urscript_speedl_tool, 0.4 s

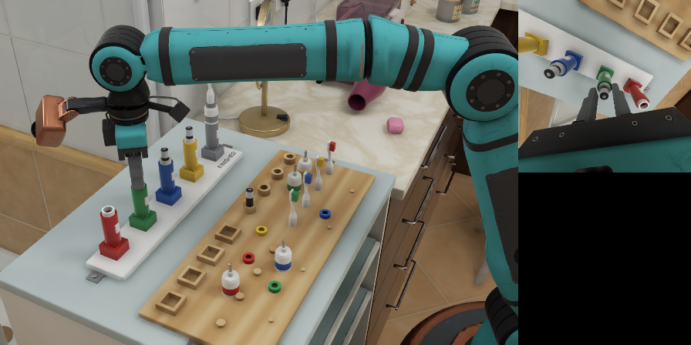R -206 626 868, 0 100 0, 20 0 -98, 26. Camera 735, 1 58 82, 100 -1 0

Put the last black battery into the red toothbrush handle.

speedl(in_tool([0.023, -0.001, -0.058, -0.01, -0.01, 0.18]), a=5)
rq_move(194)
